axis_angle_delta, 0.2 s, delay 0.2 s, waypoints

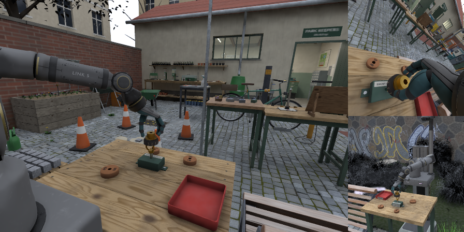R 525 9 137, -2 2 -100, 74 -67 -3, 47, tips 12 10 104, 18 69 106, 3 69 105. Base. Camera 0 -298 361, 90 36 -25, 38 -92 2

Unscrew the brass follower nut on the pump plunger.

position: -0.1 -0.3 0.0; rotation: -0.02 0.00 -1.00 60.4; gripper: 4.9; thumb: 0.0 0.0 0.0; index: 0.0 0.0 0.0; middle: 0.0 0.0 0.0
base: 0.0 0.0 0.0
